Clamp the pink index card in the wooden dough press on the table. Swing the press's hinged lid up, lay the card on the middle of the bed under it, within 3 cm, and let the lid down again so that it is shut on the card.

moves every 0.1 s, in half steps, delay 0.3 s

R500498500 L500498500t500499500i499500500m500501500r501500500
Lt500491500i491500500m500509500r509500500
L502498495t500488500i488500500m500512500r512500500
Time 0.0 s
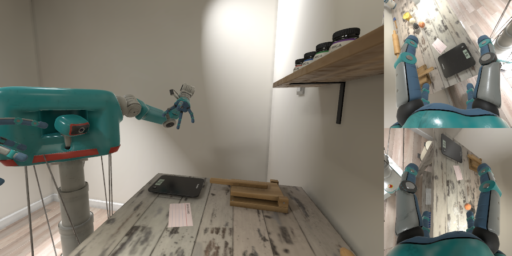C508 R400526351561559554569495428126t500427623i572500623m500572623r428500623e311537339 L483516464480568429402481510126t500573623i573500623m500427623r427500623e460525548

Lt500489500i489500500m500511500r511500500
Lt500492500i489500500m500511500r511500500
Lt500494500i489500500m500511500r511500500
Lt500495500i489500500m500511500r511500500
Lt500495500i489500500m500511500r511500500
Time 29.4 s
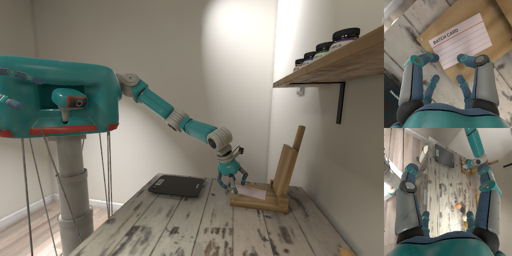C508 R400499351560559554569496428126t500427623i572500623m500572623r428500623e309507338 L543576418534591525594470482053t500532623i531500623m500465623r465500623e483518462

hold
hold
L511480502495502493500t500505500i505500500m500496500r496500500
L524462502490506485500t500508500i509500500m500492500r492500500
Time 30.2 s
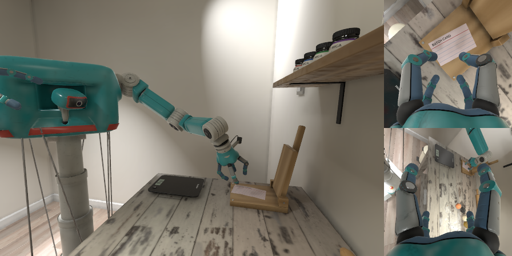C508 R400499351560559554569495428126t500427623i572500623m500572623r428500623e309507338 L544566416543587522590460480061t500537623i537500623m500463623r463500623e484518466

L548436501481510471500
L548436503481510471500
L548436503481512471500
L550434503481512471500
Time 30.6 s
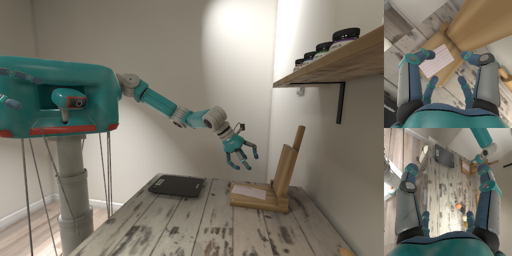C508 R400499351560559554569495428126t500427623i572500623m500572623r428500623e309507338 L555552416563578506577439480065t500539623i540500623m500461623r460500623e487516475

L556430501481510473500
L561430498482510475500
L570430493486508480500
L572434488493504488500
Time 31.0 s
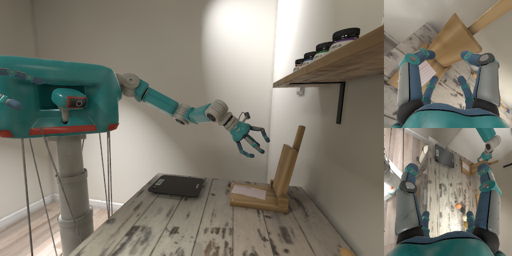C508 R400499351560559554569495428126t500427623i572500623m500572623r428500623e309507338 L566538415578562489560422484065t500539623i540500623m500461623r460500623e489512483

L571446484497502493500
L566464482
L556488485
L547508489t500496500i496500500m500504500r504500500
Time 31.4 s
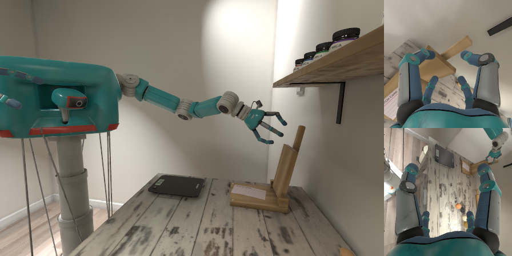C508 R400499351560559554569495428126t500427623i572500623m500572623r428500623e309507338 L582523413584551481549414488065t500539623i540500623m500461623r460500623e492506481

L539522490i495500500m500505500r505500500
L531522491t500495500m500505500r505500500
L518514496t500496500i495500500m500505500r505500500
Lt500500501i495500500r505500500
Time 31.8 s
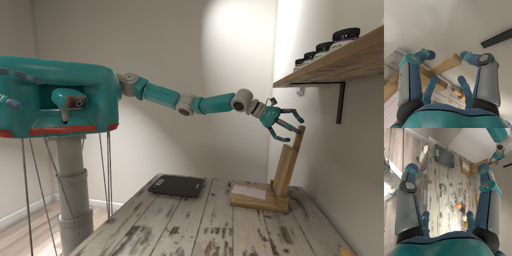C508 R400499351560559554569495428126t500427623i572500623m500572623r428500623e309507338 L594522410584550481549413489062t500538623i538500623m500462623r462500623e494499469

Lt500501500r505500500
Li496500500r505500500
Li496500500r505500500
Li496500500r505500500
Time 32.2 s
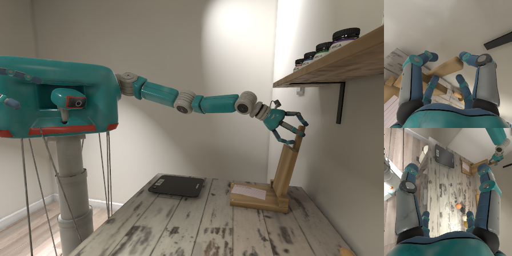C508 R399499352561559554569495428126t500427623i572500623m500572623r428500623e309507338 L597524410584550481549414489060t500537624i533500623m500464623r468500623e493497461

L506504500i496500500r505500500
Li496500500m500499501r505500500
L504504500t500499500i496500500r505500500
L503504501i496500500r505500500
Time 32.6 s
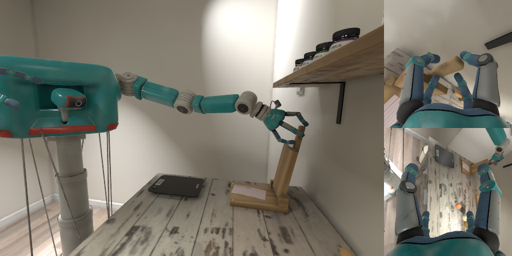C508 R399499352561559554569495428126t500427623i572500623m500572623r428500623e309507338 L597524410584551481550414488061t500538623i528500623m500464622r473500623e493497461

L499502503500500500500i496500500r505500500
L478498508500500506500i496500500r505500500
L449492517502500512500t500499500i496500500r505500500
L421488528504500516500t500499499i496500500r505500500e501532577
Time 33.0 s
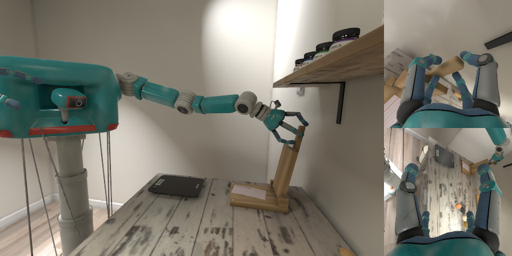C508 R400499352560559554569495428126t500427623i572500623m500572623r428500623e309507338 L597524410584551481549414488061t500539623i524500623m500464623r479500623e493497462

R497496503 L403492532504500522500t500499500i496500501r501500500
L399504531505500524500t500499500i495500500
L400512531507500523500i495500500
L400522529507500525500i494500500r501500499
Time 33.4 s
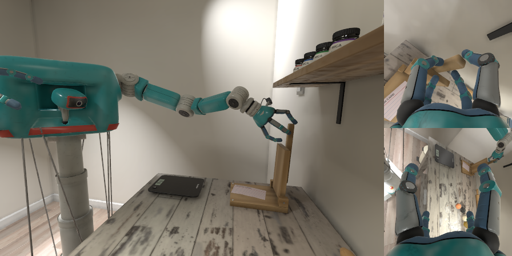C508 R400499351560559554569495428126t500427623i572500623m500572623r428500623e309507338 L584523412579559481557419487065t500542623i519500623m500463623r482500624e494501473

L402528528507498523500i495500500
L405540527506498521500i494500500
L411550525503500520500i494500500
L417558523502500510500i494500500e474540540
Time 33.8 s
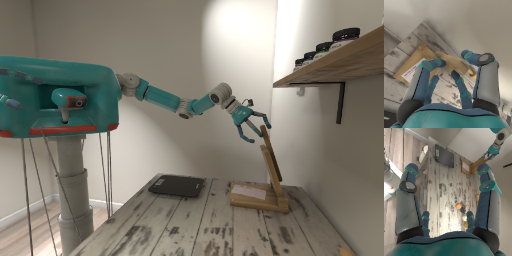C508 R400499351560559554569496428126t500427623i572500623m500572623r428500623e309507338 L562528418567572484570431483064t500541624i514500624m500463623r482500623e493505487

L420566521i494500500e468546540
L428574518499500496500t500497499i496500497m500504499r504500498e465546537
L436578517t500492499i491500494m500511498r510500496e463544533
L445584514499498496500t500487497i486500490m500517495r516500492
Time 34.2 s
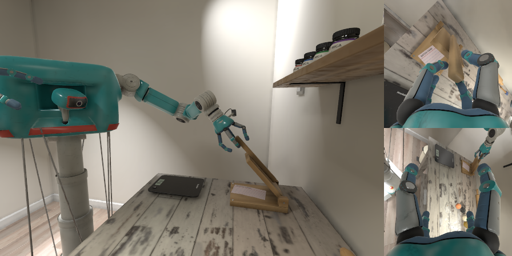C508 R400499351560559554569496428126t500427623i572500623m500572623r428500623e309507338 L543540422560579486577438482064t500541624i508500624m500463623r482500623e489511495

L455586510498498494500t500488497i486500491m500516495r516500492
L467576508t500490497i488500493m500512496r513500494
L477564507499500498500t500492499i491500496m500503500r509500497
L484554504t500496500i495500498m500495503r504500499
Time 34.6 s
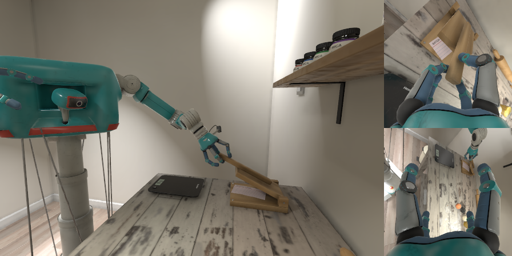C508 R400499351560559554569495428126t500427623i572500623m500572623r428500623e309507338 L531558425563577486575436483045t500534622i500500619m500475620r490500620e481521502

L490548502500500500500t500495500r505500498
L494542502
L496538501i493500496
L500524500t500494501i502500499m500496501r499500499
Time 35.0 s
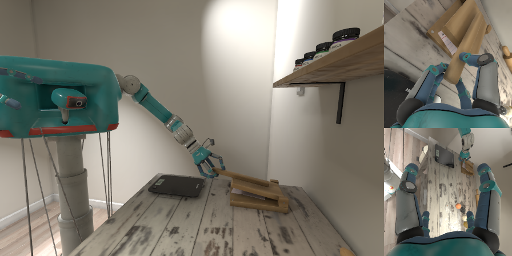C508 R400499351560559554569495428126t500427623i572500623m500572623r428500623e309507338 L526572426566574485572433484044t500537622i503500622m500479620r489500622e475527504

L502512499t500495501i518500501m500492502r487500500e494506496
Lt500497502i523500500m500490502r480500500
Lt500498501i526500499m500492501r481500499
L503496501501500502500i520500498
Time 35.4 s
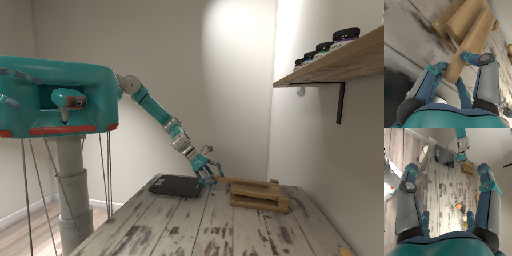C508 R400499351560559554569495428126t500427623i572500623m500572623r428500623e309507338 L524579427567573485571432484049t500537622i507500624m500475622r485500624e472530504

Li511500499r494500500
Li504500500
hold
L500496500
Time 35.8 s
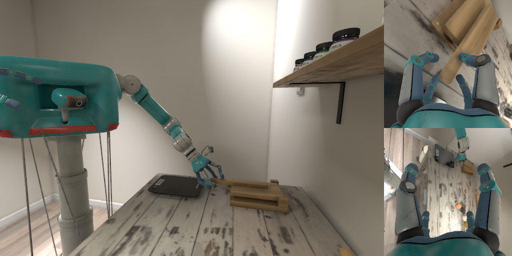C508 R400499351560559554569495428126t500427623i572500623m500572623r428500623e309507338 L525579426565574485572433483055t500535623i533500623m500466623r466500623e471531504

L500494500i499500500
hold
hold
hold
L481488505
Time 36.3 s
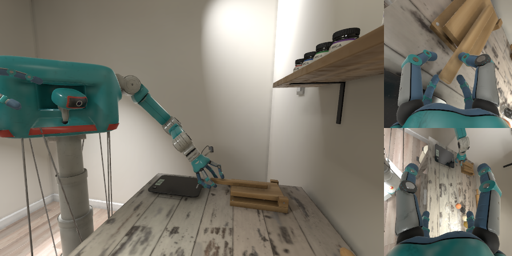C508 R400499351560559554569495428126t500427623i572500623m500572623r428500623e309507338 L525579426565574485572433483055t500535623i535500623m500466623r465500623e471531504

L463476510
L454462515
L454450515
L454436513
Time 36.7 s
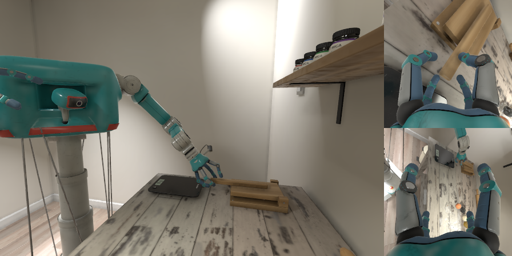C508 R400499351560559554569496428126t500427623i572500623m500572623r428500623e309507338 L522577427565574485572433483055t500535623i535500623m500466623r465500623e471531504

L454424513
L459432511
L471450509e501498502
L487472505
